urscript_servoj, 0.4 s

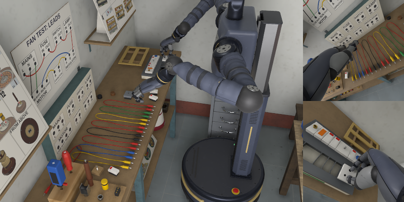R joints 87 81 -119 132 26 -54 81, 419 -319 865, 1 -1 -100, 100 -7 1, 5, tips 16 31 124, 16 59 124, 6 43 74, -10 40 66, -21 39 59. L joints 68 107 -57 135 82 -62 35, 379 390 1069, 0 0 -100, -100 0 0, 0, tips 64 -96 80, 23 -80 105, 5 -84 111, -13 -78 106, -31 -69 91. Torso joints 701. Base. Camera 137 1464 1947, 17 -76 -63, -98 -19 -3
servoj([1.5117, 1.4135, -2.0724, 2.2996, 0.4567, -0.9410, 1.4068]) # right
rq_move(242) # right
set_thumb([0.016, 0.031, 0.124]) # right
set_index([0.016, 0.059, 0.124]) # right
set_middle([0.006, 0.043, 0.074]) # right
set_ring([-0.010, 0.040, 0.066]) # right
set_little([-0.021, 0.039, 0.059]) # right
servoj([1.1830, 1.8686, -0.9984, 2.3645, 1.4367, -1.0822, 0.6143]) # left
rq_move(255) # left
set_thumb([0.064, -0.096, 0.080]) # left
set_index([0.023, -0.080, 0.105]) # left
set_middle([0.005, -0.084, 0.111]) # left
set_ring([-0.013, -0.078, 0.106]) # left
set_little([-0.031, -0.069, 0.091]) # left
set_torso([0.701])
set_base([0.000, 0.000, 0.0000])

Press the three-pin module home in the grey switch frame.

servoj([1.4640, 1.3836, -2.0865, 2.2552, 0.4012, -0.9098, 1.4534]) # right
rq_move(232) # right
set_thumb([0.015, 0.030, 0.125]) # right
set_index([0.015, 0.065, 0.126]) # right
set_middle([0.005, 0.043, 0.074]) # right
set_ring([-0.010, 0.040, 0.067]) # right
set_little([-0.021, 0.039, 0.060]) # right
servoj([1.1800, 1.8502, -0.9906, 2.3586, 1.4303, -1.0969, 0.6224]) # left
set_thumb([0.065, -0.096, 0.079]) # left
set_index([0.023, -0.081, 0.105]) # left
set_torso([0.700])
set_base([0.000, 0.000, -0.0005])
